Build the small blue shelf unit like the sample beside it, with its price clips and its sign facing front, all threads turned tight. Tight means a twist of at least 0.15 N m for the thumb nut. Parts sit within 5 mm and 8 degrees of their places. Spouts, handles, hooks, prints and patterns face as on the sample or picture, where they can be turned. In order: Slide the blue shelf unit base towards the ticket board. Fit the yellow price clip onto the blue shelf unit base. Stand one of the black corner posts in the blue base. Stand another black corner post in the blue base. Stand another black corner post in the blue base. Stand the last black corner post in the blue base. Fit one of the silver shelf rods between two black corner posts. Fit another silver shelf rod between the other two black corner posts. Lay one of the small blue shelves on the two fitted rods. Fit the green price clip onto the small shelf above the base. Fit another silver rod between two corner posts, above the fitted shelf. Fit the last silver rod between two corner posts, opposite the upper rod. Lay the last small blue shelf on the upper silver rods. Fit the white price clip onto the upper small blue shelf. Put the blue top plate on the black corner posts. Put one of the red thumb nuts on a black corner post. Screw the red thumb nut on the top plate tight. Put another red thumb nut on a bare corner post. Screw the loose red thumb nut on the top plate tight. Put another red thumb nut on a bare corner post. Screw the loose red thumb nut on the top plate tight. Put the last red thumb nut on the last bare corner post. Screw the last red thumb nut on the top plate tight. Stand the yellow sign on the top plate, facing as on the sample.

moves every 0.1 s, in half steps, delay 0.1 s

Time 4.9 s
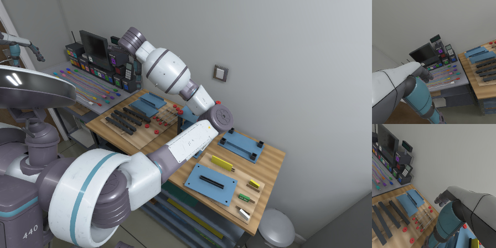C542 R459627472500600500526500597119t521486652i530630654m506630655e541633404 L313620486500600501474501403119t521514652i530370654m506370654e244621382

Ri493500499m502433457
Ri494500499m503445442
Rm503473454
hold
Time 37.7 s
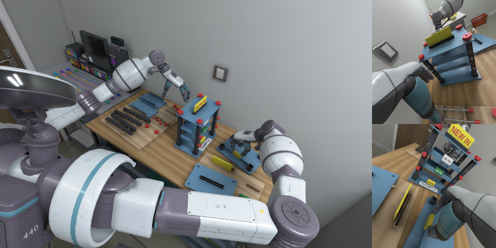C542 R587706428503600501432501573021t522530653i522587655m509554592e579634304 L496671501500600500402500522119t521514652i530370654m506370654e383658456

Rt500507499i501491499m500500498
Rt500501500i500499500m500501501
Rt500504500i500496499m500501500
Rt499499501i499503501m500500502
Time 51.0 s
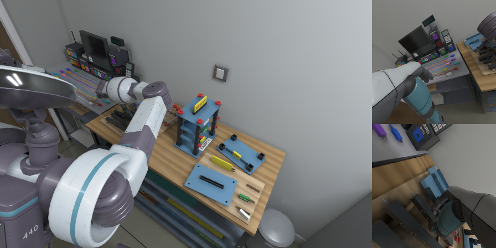C542 R426714509538588473553503585015t522539653i533575654m509574655e480627434 L310661493500600500474500403119t521514652i530370654m506370654e243603370

R500470500
R500462500
R500462500
R500474500
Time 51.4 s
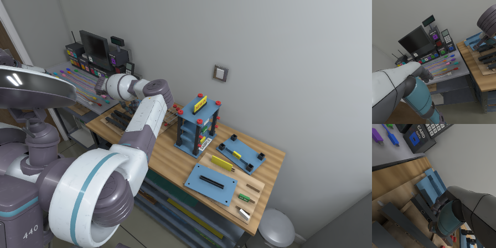C542 R426707509538588473553503585015t522539653i533575655m509573655e481624434 L310661493500600500474500403119t521514652i530370654m506370654e243603370

hold
hold
hold
hold
hold
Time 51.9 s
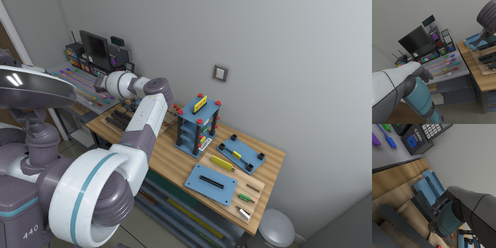C542 R426704509538588473553503585015t522539653i533575655m509573655e481623434 L310661493500600500474500403119t521514652i530370654m506370654e243603370

hold
R515470489e517472496
R531440481
R545414474
R551408467e563444478
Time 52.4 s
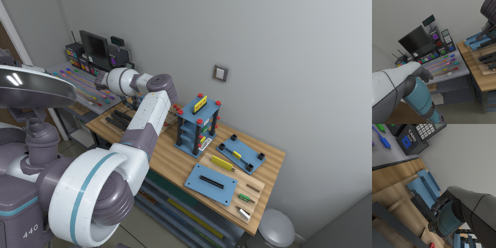C542 R430696506538588473553503585015t522539653i533574655m509573655e485618433 L310661493500600500474500403119t521514652i530370654m506370654e243603370

R555404468e562436474
R553404469m499492496e560442471
R555406470500502500500e563446468
R557408468e557424458
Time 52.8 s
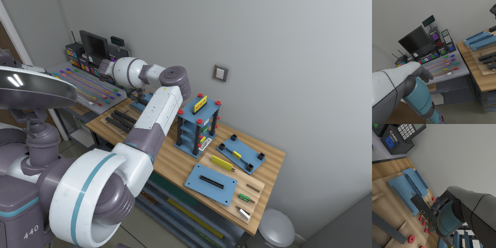C542 R442676499538589474553503585014t522539653i533574655m509573654e499605427 L310661493500600500474500403119t521514652i530370654m506370654e243603370

R561404467501502502500e548390448
R564412464501502504500e547394441
R566410464503502505500e558420438
R570414465503502505500e568450438
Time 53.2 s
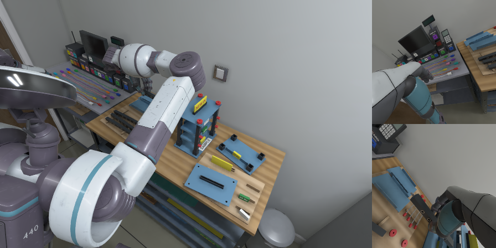C542 R455657492536590475553502584014t522539653i533574655m509573654e511586417 L310661493500600500474500403119t521514652i530370654m506370654e243603370

R573420468504502507500e575466436
R578422467506502508500e576470430
R582426466508502510500e580478425
R585430465509502513500e581486419
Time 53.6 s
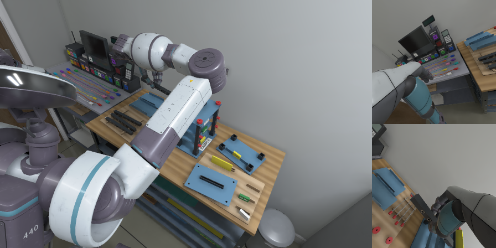C542 R471640486530593479554501584014t522539653i533574655m509573654e527577402 L310661493500600500474500403119t521514652i530370654m506370654e243603370

R589436464511502513500e583494413
R595444463513502515500e586508407
R599450466514504518500e590530406
R605458465516504518500
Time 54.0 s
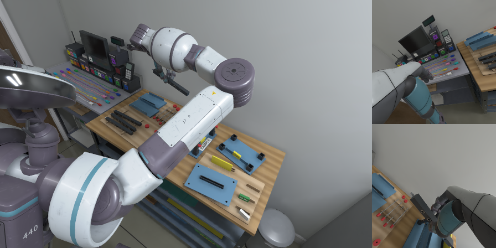C542 R490627478520597488555499583014t522539653i533574655m509573654e545576384 L310661493500600500474500403119t521514652i530370654m506370654e243603370

R607468466518504521500t499513497
R609474466519504523500
R611482467521504524500e571556383
R613492467523504524500e562558379
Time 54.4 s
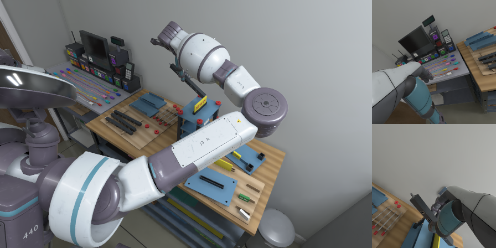C542 R512620472503600501558497581014t521539653i533574654m509573654e563587362 L310661493500600500474500403119t521514652i530370654m506370654e243603370

R613500467525506526500e554564379
R614510470524506528500e544570383
R613522474524504528500e536574385
R610538477526504529500e526576391
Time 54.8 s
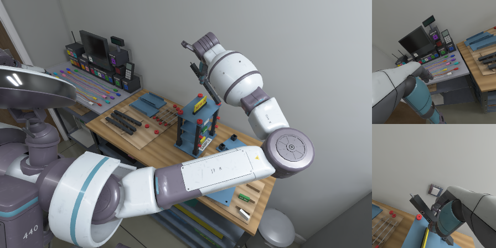C542 R536621466484597519562495578014t521539653i533574654m509573654e575600336 L310661493500600500474500403119t521514652i530370654m506370654e243603370

R604548480526506529500e517568393
R599558483526506529500
R592570487526504527500
R587578490526504527500
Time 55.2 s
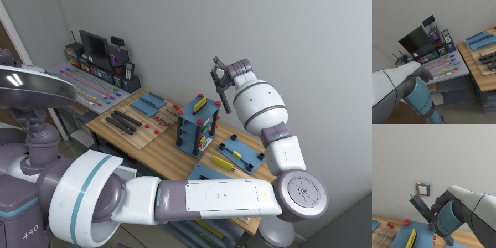C542 R557632463466586537566494575015t521539653i533574654m509573654e579615314 L310661493500600500474500403119t521514652i530370654m506370654e243603370

R581586495525506526500
R577590496524506528500
R573594497524504528500
R571592496523504526500
